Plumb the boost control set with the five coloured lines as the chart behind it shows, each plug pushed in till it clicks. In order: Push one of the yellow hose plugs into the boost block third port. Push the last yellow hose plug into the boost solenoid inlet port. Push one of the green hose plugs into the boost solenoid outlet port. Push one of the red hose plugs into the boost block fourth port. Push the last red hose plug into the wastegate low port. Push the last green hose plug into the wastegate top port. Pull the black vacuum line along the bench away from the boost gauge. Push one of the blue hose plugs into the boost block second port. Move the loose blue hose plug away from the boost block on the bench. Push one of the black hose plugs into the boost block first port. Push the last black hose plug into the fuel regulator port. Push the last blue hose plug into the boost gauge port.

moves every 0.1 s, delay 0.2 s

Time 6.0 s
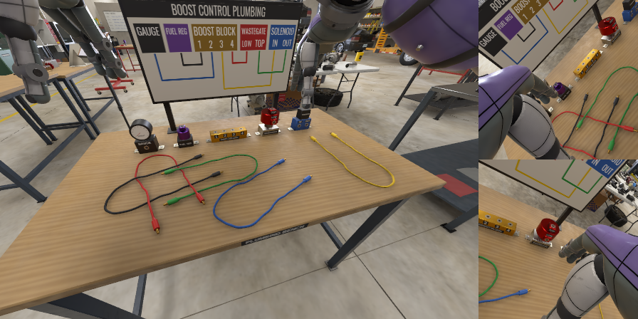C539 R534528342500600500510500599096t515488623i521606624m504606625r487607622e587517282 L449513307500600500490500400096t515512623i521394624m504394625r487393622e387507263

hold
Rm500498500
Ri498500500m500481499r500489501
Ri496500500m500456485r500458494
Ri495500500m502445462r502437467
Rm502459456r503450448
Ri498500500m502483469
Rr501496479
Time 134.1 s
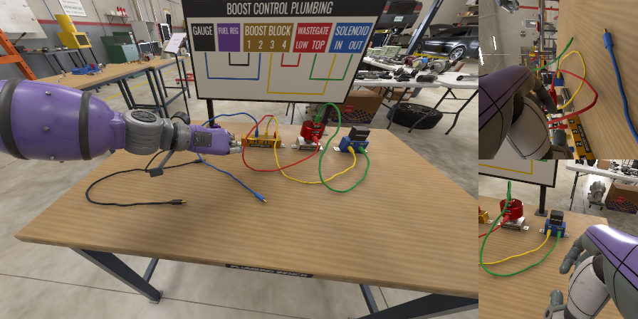C539 R608547296461591512528500596014t517527606i517568608m506544574r490540566e623536199 L492570341526567570404517520014t517473606i517432608m507457574r490460566e399509279

L512513462474486497500e510487503
L512514468474486497500e509497507
L513514476474487497500e509502510
L514514483474487496500e512507513
L514515491473486496500e513507514
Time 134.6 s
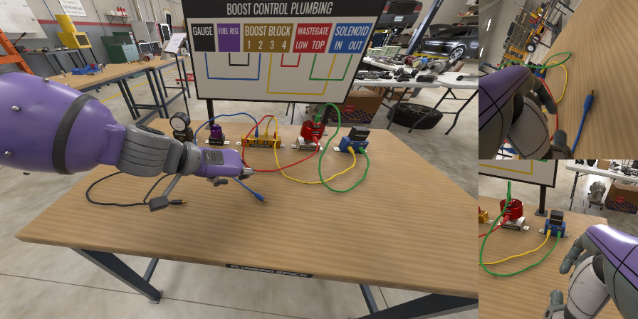C539 R608548296461591512528500596014t517527606i517568608m506544574r490540566e623536199 L498579320517592535404524483014t517473606i517432608m507457574r490460566e404504281

L514514498474486497500e516507515
L514514506474486497500e519506516
L514513514474486496500e518513517
L513512522475486496500e512527517
L511511525477487496500e508534515
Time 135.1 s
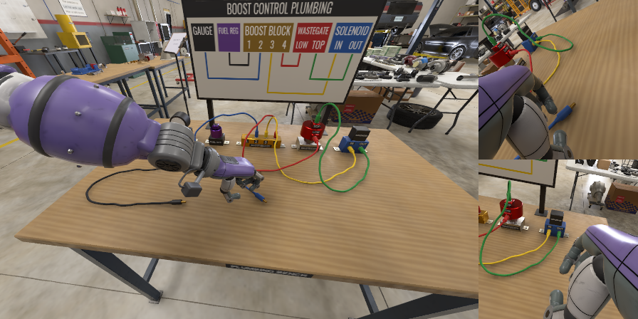C539 R608548296461591512528500596014t517527606i517568608m506544574r490540566e623536199 L505586319519598492415513449014t517473606i517432608m507457574r490460566e412509290

L508508521482490497500e507528511
L506504515489494498500e507516507
L503502508495497499500
hold
hold
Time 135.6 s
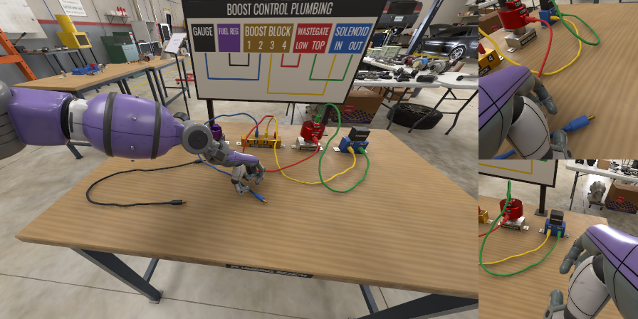C539 R608548296461591512529500596014t517527606i517568608m506544574r490540566e623536199 L510590327526591469424500435014t517473606i517432608m507457574r490460566e416521295

hold
L504501495500498500500
L508503490500496500500
L511507487500495500500e514484503
L512511487500495500500e516486504
L508512491500496500500e512495504
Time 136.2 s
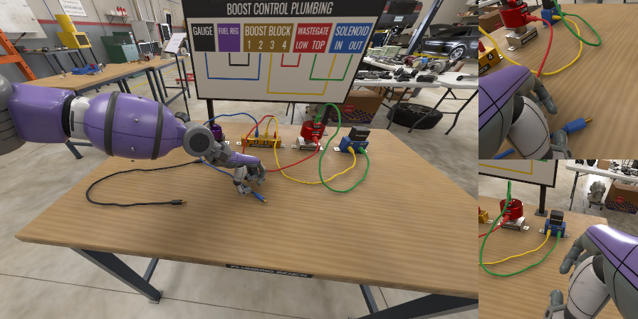C539 R608548296461591512528500596014t517527606i517568608m506544574r490540566e623536199 L512591325528591470426500432014t517473606i517432608m507457574r490460566e419516296

L503511496e504506503
L500508499e500509502
L499504501e498509501
L500502501
hold
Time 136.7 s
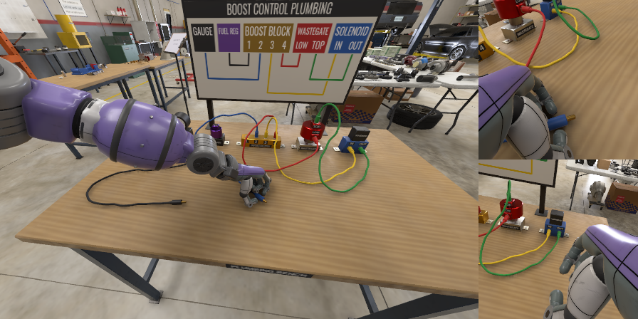C539 R608548296461591512528500596014t517527606i517568608m506544574r490540566e623536199 L515596322529591471430500429014t517473606i517432608m507457574r490460566e421518297

hold
Lt500498500i500503500
Lt500495500i500505500
Le498504500
Li501505500
Li501505500
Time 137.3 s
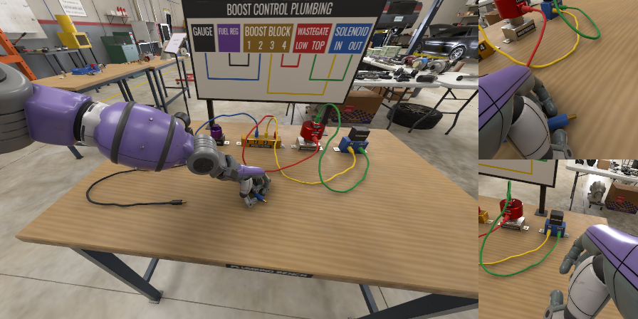C539 R608548296461591512528500596014t517527606i517568608m506544574r490540566e623536199 L515596322529591471430500429009t518471606i518436608m507457574r490460566e421519297

hold
Lt500498500i500505500
Lt500497501
Lt500500501i499500500
Lt501492496i502507496m500500499r500500498
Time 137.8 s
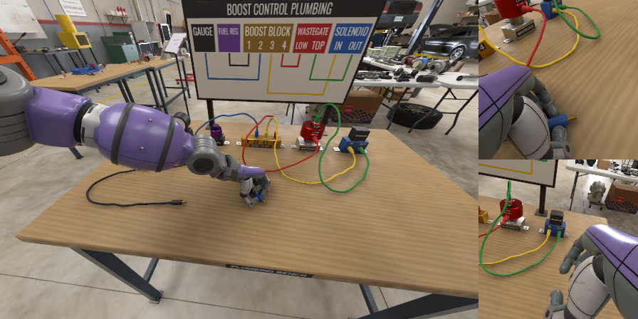C539 R608548296461591512528500596014t517527606i517568608m506544574r490540566e623536199 L515596322529591471430500429003t518468607i518442608m507457574r490460566e421519297

Lt502484491i504515490m500500497r500500497
Lt503478486i505521485
L500500500t502483490i504516489m500500497r500500497
Lt501486493i503514493m500500497r500500497
Lt500491496i502510496m500500497
